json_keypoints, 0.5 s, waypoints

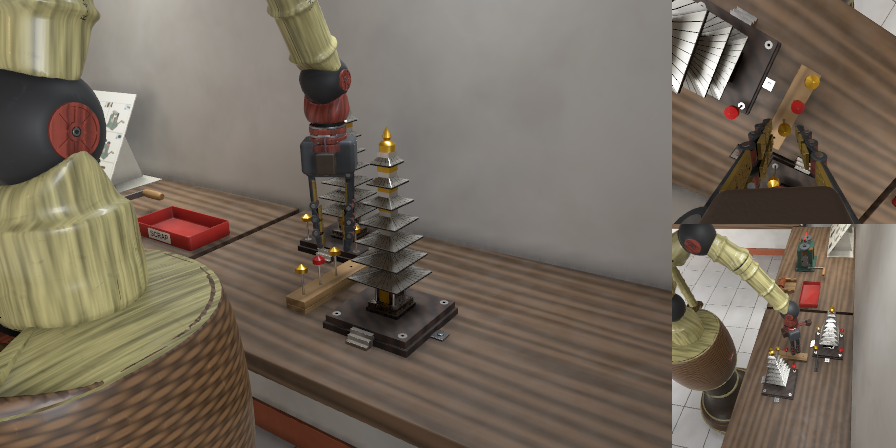R 546 52 100, 0 0 -100, -49 87 0, 36. Base. Camera -257 -604 514, 73 59 -35, 61 -79 -5
{"arm": {"points": [545.9, 51.9, 220.5, 559.5, 27.5, 100.5, 531.9, 76.0, 100.5]}, "base": [0.0, 0.0, 0.000]}

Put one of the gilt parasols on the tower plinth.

{"arm": {"points": [544.3, 51.9, 198.7, 549.9, 43.6, 78.7, 540.2, 61.1, 78.7]}}
